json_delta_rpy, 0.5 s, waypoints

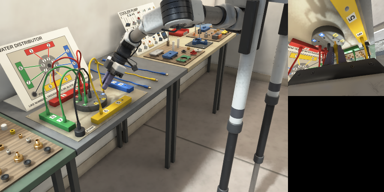R 628 402 99, 20 54 -82, -96 27 -6, 13. Base. Camera -303 1047 641, 64 -61 -47, -70 -72 -2

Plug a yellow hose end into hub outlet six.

{"arm": {"position": {"x": 5.9, "y": 46.0, "z": -15.8}, "rotation": {"roll": 10.4, "pitch": 0.6, "yaw": -7.5}, "grip": 0.00}, "base": {"forward": 0.1, "left": 0.0, "turn_left": 0.0}}
